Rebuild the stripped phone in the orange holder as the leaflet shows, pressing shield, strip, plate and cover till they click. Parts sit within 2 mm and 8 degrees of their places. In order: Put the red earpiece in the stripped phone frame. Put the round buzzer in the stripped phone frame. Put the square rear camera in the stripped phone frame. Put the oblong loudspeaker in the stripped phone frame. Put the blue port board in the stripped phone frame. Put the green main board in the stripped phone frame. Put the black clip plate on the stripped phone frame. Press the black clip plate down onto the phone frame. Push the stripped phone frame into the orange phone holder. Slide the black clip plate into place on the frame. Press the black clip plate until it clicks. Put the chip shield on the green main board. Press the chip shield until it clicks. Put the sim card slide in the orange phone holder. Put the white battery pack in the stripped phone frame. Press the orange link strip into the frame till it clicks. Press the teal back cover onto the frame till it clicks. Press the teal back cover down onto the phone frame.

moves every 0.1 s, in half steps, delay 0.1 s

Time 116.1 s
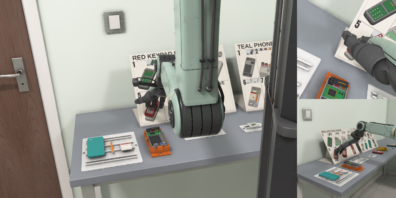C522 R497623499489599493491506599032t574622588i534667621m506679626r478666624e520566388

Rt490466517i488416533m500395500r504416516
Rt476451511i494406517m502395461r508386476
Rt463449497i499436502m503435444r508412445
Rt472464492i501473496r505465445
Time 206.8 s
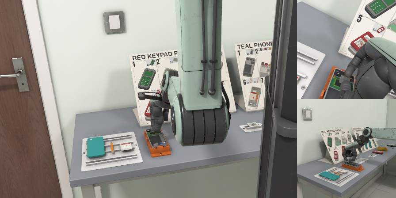C522 R497630495481598502490496599003t522539629i524569631m508552582r487550573e520565379

hold
hold
hold
R499508501499502496500
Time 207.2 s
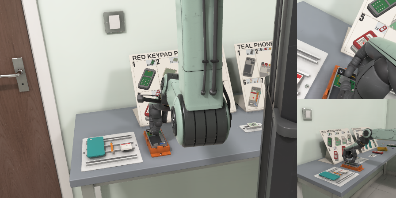C522 R496631494481598503490495599003t522539629i524569631m508552582r487550573e520565378

R499514501499504490500
R499510501
hold
hold
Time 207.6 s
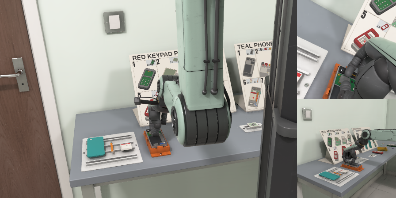C522 R496633495485599502492496600003t522539629i524569631m508552582r487550573e520565379

hold
Rt500502499
Rt500501500i500499500
Rt500499500i500501500
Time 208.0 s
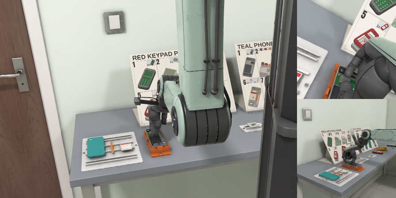C522 R496633495485599503492496600003t522538629i524569632m508552582r487550573e520565379

hold
Rt500498500i500502500
hold
Rt500496500i499504500
Rt500496500i499508500m500500502r500499502
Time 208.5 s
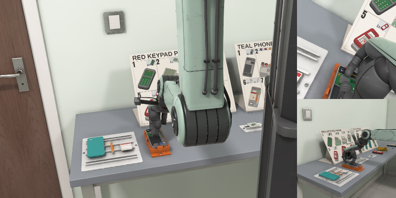C522 R496633494485599502492496600006t522537629i524571631m508552582r487550573e520565379

Rt500498500i499508499m500499504r500499504
Rt500501500i499504499m500499504r500499505
R500498500m500500504
R500490500i500499500m500501503r500500502
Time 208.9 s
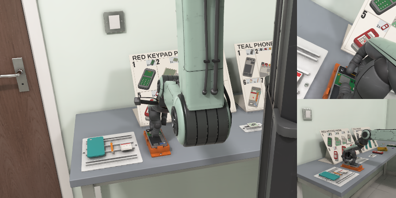C522 R496633494485599502492496600011t522535629i523578631m508551586r487548578e520565379

R500484500r500500501
hold
R500496500m500500501r500500501
hold
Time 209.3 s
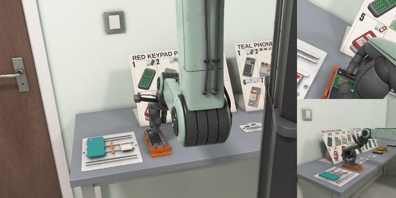C522 R496631494485599503492496600010t522535629i523578631m508552589r487548579e521565378

hold
R499500501500488500500t500501500i500498500
R499502501499476499500t501504500i501495500
R501502501499470499500
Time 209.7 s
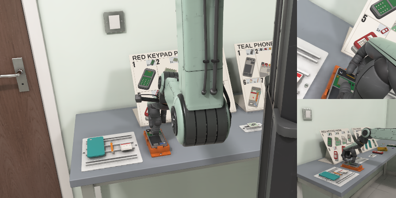C522 R496631495486599501483497598008t522537629i524576631m508552589r487549580e520565380

R500502500497468500500t500503500i500495500
R500500503499466501500t500502500i501495500
R500500503500466500500i501495500
R499500501500466500500t500502500i501495500
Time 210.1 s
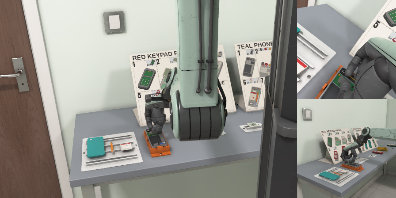C522 R496631495486599497458497591001t522540629i525569631m508552589r487549580e519566386

R500500500497466500500t500503500i500495500
R500500500497466500500t500504500i500495500
R499500501499468499500t500505500i500496500
R499500501499468499500t500505500
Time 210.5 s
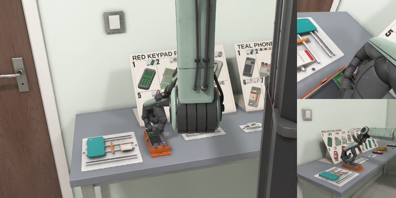C522 R496631495488599493439498579000t522543629i525564631m508552589r487549580e520566392

R500502500499466499500t500505500
R499500501499466499500t500505500
R499500501499468499500t500502498i501496498
R499502501497470500500i501496498m500500497r500500497
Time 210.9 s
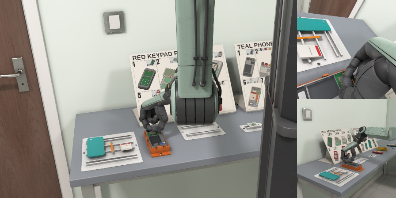C522 R496631495491599490421499561000t522548630i525564631m508552589r487549580e520565400

R499504501499476501500t500501498m500500496r500500496
R500508500500486500500t500502499
R500512497i500498499m500500497r500500497
R500508500m500500497r500501497
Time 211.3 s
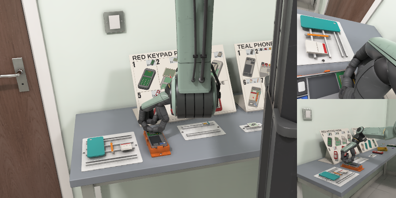C522 R496633495493599488413500549000t522547628i526562631m508552586r487549576e521564406

Rt501506497i501495497
Rt502515493i503487492
Rt504522487i505480486m500501497r500501498
Rt504523486i505480486m500500496r500501497
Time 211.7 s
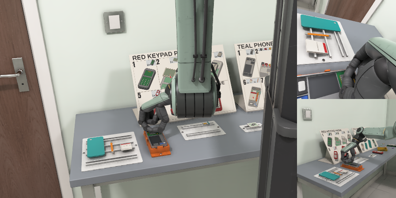C522 R496633495493599488413500549000t522548628i525561630m508552583r487550573e521564407

R499508499t504522486r500501497
R500510497m500500497r499501497
R500514497m500501497r499501497
R500516497
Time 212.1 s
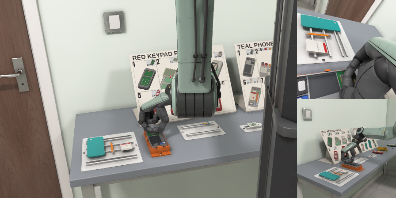C522 R496633495493599488413499549000t522548628i526561629m508553578r486551569e521564407

Rm500501498
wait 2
R500518497
R502522496
R500526494
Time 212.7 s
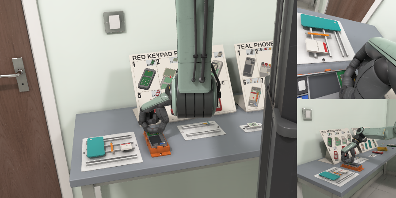C522 R496634495493599489413499549000t522548628i526561629m508554576r486552568e521564407

R500528494
R500530494i504481487
hold
hold
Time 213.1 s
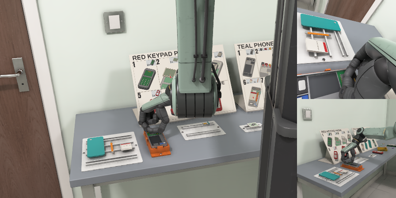C522 R496634495493599489413499549000t522548627i526561628m508554576r486552568e521564407

R499522496
R499514496
R499506499
R499500499
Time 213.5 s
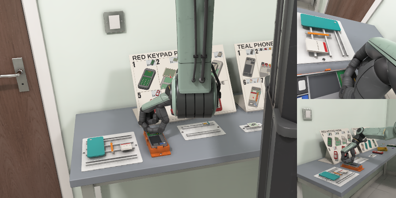C522 R496634495493599488413499549000t522548627i526561629m508554576r486552568e521564407

hold
hold
R501490501500502500500
R507482504500504500500t502514491i502488492m500499503r500499502
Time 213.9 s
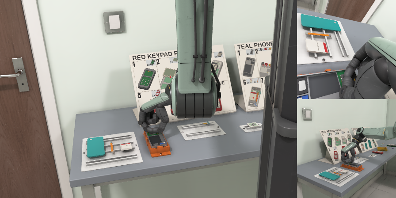C522 R496633494493599488413500549000t522549628i526561629m508554576r486552568e521564406

R519482509500508500500t501499498i500503498m500499507r501499506
R534490512499514501500t500488502i498514501m500497510r501497511
R546494517499518501500t500487503i498515502m500499510r501497508
R553496522497524500500t500490502i498511502m500500507r500499506
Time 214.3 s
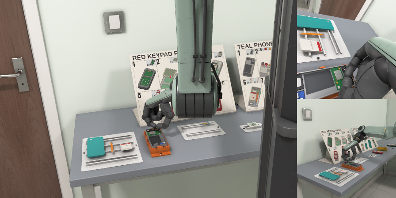C522 R501630497491599488417499556000t523543628i525569629m508552584r487549576e522564406

R559498525499530499500
R564500525500532500500t500499499
R566502523499534501500
R564502525499538501500
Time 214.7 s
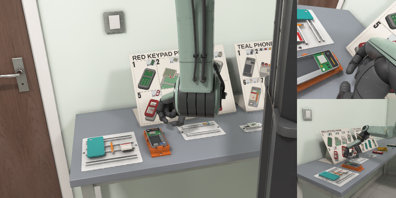C522 R514630502488599489432500573009t522536629i524576630m508552589r487549580e524564407

R564500525500538500500
R563500523500536500500
R563500523500536500500
R563502523499538499500
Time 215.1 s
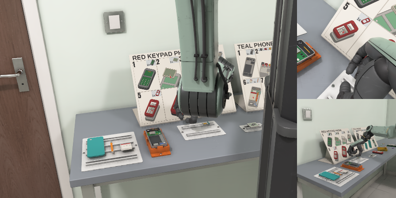C522 R530630508483598493458499591009t522536629i524576630m508552589r487549580e526564407

R563502523500536500500
R563500523500532500500
R557498523500528500500
R550500522500522500500
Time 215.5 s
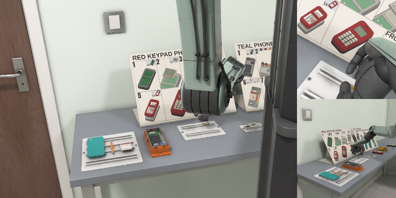C522 R542630513481598496479500598009t522536629i524576630m508552589r487549580e528563408

R542502516500516500500
R534502512501512499500
R520506506500508497500
R508510503
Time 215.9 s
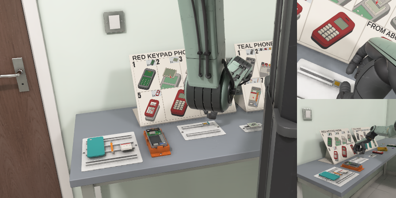C522 R551630516481598498491500600009t522536629i524576630m508552589r487549580e531562411

R501508501500502500500
hold
hold
R496502498
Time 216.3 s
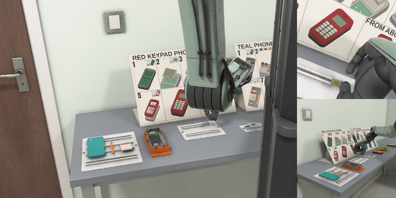C522 R551632517481598498492500600009t522536629i524576630m508552589r487549580e531562412

R492504500500498500500
R490510501
R492514500
R496516498
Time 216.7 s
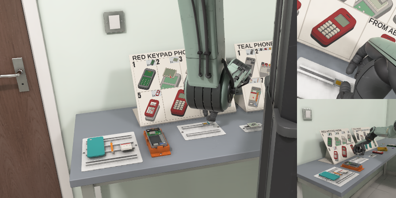C522 R550633517481598498492500600009t522536629i524576630m508552589r487549580e531562412

R499518499500498500500
R500520500
R500518500
R500510500
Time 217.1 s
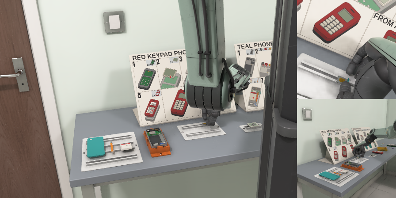C522 R549637516481598498491500600009t522536629i524576630m508552589r487549580e531562413

hold
R500500500
hold
Rt500502500i500498500
Rt500505500i501495500
hold
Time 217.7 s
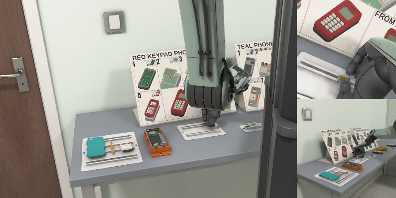C522 R549638516481598498491500600007t522537629i524575630m508552589r487549580e531562413

Ri501495500
Ri500495500
Rt500502500i500495500
Rt500499499i500499499
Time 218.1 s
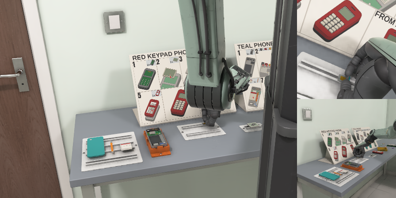C522 R549638516481598498491500600001t522541629i524570631m508552589r487549580e531562413

Rt500502498i500498498m500500498r500500498
Rt500503497i500497497m500499496r500500496
R500494500
R500486500t501505498i501496498m500500496r500500496
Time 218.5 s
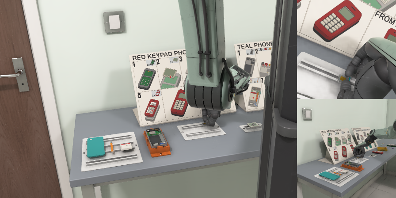C522 R549638516481598498491500600001t522540628i524569630m508552587r487549577e531562413

R500482500i501496499m500500496r500500497
R499482499m500500496r500500497
R499488499m500500496r500501497
hold
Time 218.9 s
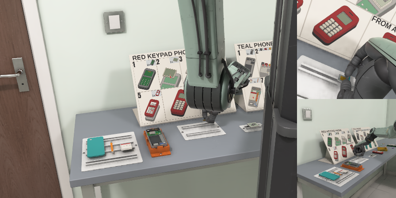C522 R549634516481598498491500600001t523541628i525570631m508552582r487549573e531562412

R500500500t500504499m500500496r500501497
hold
R500498500t500505498i501494497m500501497r500501497
R496492498t501506497
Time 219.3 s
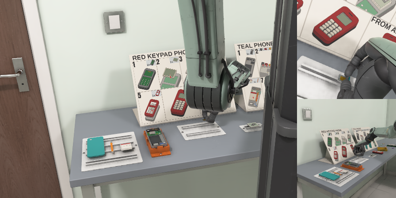C522 R549634516481598498491500600001t522540629i525569631m508552577r487550569e531562412

R490488495i501493496m500502499r500501498
R476492489t501507497
R461496482m500501499
R444498473
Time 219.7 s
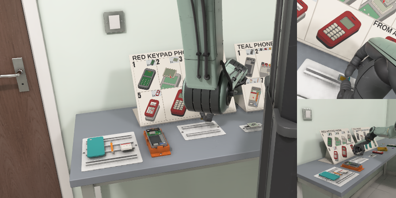C522 R545632515481598498491500600002t523540629i525569631m508554576r487551567e529563410

R430500466500502500500
R416500460
R410500456
R411502457501502501500
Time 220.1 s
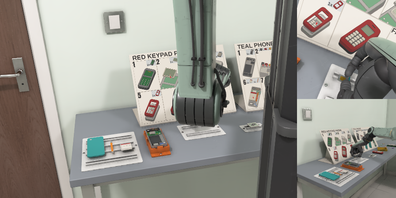C522 R527632506481598498492500600002t523540629i525569631m508554575r487551567e521565395

R418502462
R433504469
R450506476
R467510485
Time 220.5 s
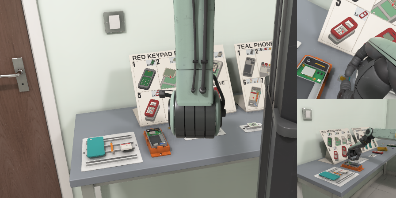C522 R513633499481598499493500600002t523540629i525569631m508554575r487551567e519566387

R481512491
R490508495
hold
hold
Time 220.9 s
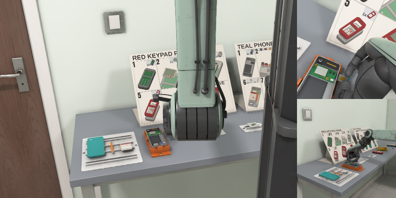C522 R509635498481598499493500600002t523540629i525569631m508554575r487551567e519566384

hold
R499500501500498500500
R497500500499496499500
R496500498
hold
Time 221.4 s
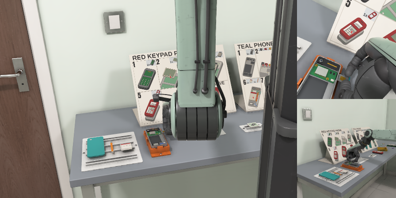C522 R508635498481598498491500600002t523540629i525569631m508554575r487551567e519566384

R497500500
R497500500
R497500500
hold
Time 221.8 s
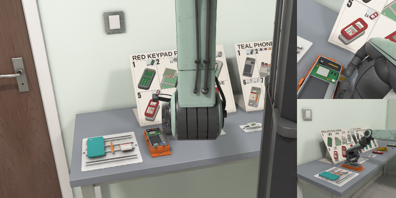C522 R508635497481598498491500600002t523540629i525569631m508554575r487551567e519566384

hold
hold
R497500500
R496500498
R494500500
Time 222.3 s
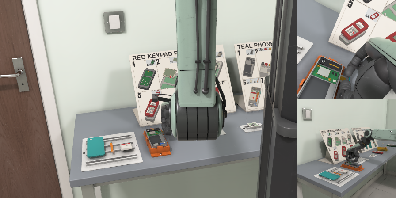C522 R507635497481598498491500600002t523540629i525569631m508554575r487551567e519566384

R494500500
R494500500
R496500498
R497500500
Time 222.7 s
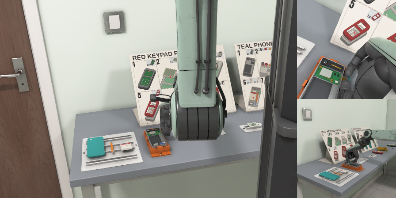C522 R506635497481598498491500600002t522540629i525569631m508554575r487551567e519566384

R497500500
hold
hold
hold
Rt500504498i500496498
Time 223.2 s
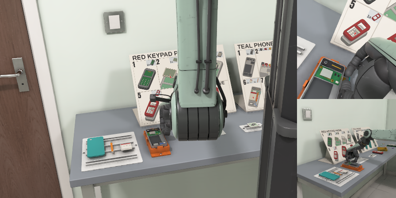C522 R506635497481598498491500600002t522540629i525569631m508554575r487551567e519566384

Rt501500500i500499500
Rt500499500i500501500
hold
Rt500498500i500502500
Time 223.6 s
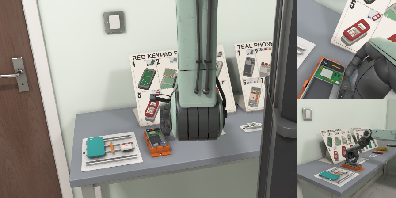C522 R506635497481598498491500600002t522540629i524569631m508554575r487551567e519566384

Rt501497500i500502500
Rt501493501i500505500m500500501r500500501
Rt501491502i499507500m500499506r500498506
Rt501492501m500499507r500499506
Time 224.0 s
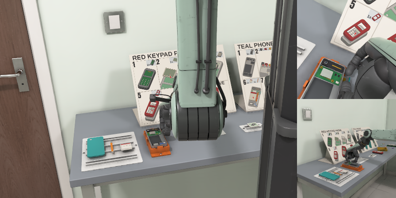C522 R506635497481598498491500600010t521535629i524575631m508554577r487551569e519566384

Rm500500507r500499507
R503500500t502497500m500500507r500499506
R510500499m500500506r500499505
R514502500500498500500m500499505r500499504
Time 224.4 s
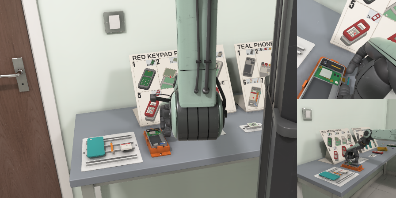C522 R506635497481598498491500600016t523530629i523578631m508553586r487549577e519566384

R517502501500496497500t500503500
R517504501500494494500t499505500
R517508498502490493500
R517510495503492494500
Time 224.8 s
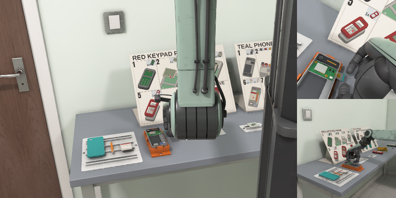C522 R511636497484599498486500599012t522534629i523578631m508552589r487548580e519566385

R516510493502496496500
R513508496
R506502500500498500500
hold
